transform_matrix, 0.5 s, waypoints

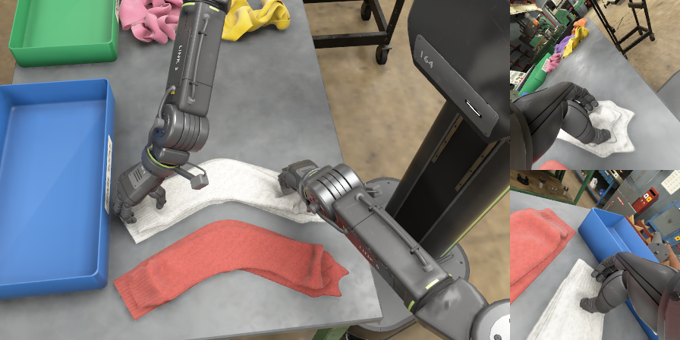R 636 -124 837, 0 0 -100, 100 3 0, 40, tips 13 13 104, 17 66 105, 4 66 106, -10 66 102, -23 68 92. L 355 -24 839, 0 0 -100, 15 99 0, 45, tips 13 -11 105, 17 -68 105, 3 -68 105, -10 -68 102, -23 -70 92. Base. Camera 660 309 1626, -26 -46 -85, -89 46 3
right matrix: -0.029 1.000 -0.002 0.636 1.000 0.029 -0.001 -0.124 -0.001 -0.002 -1.000 0.837; gripper: 0.040; thumb: 0.013 0.013 0.104; index: 0.017 0.066 0.105; middle: 0.004 0.066 0.106; ring: -0.010 0.066 0.102; little: -0.023 0.068 0.092
left matrix: -0.989 0.145 -0.001 0.355 0.145 0.989 0.002 -0.024 0.001 0.002 -1.000 0.839; gripper: 0.045; thumb: 0.013 -0.011 0.105; index: 0.017 -0.068 0.105; middle: 0.003 -0.068 0.105; ring: -0.010 -0.068 0.102; little: -0.023 -0.070 0.092
base: 0.000 0.000 0.000

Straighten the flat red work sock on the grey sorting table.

right matrix: -0.084 0.996 -0.001 0.631 0.996 0.084 -0.001 -0.132 -0.001 -0.001 -1.000 0.896; thumb: 0.013 0.012 0.105
left matrix: -1.000 0.019 -0.001 0.352 0.019 1.000 0.002 -0.021 0.001 0.002 -1.000 0.892
